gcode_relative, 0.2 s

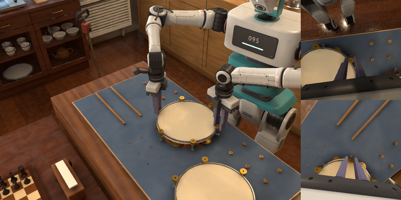R 513 -218 75, 0 0 -100, -90 -44 0, 24. L 412 49 76, 0 0 -100, 14 99 0, 24. Base. Camera 1224 536 953, -52 -58 -62, -72 69 -5

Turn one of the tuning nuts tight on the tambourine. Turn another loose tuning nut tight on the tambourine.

T1 G91 G1 X0.0 Y0.1 Z-1.0 A0.0 B0.0 C-21.5 S12.9
T2 G91 G1 X0.0 Y0.0 Z-1.0 A0.0 B0.0 C-21.6 S12.7
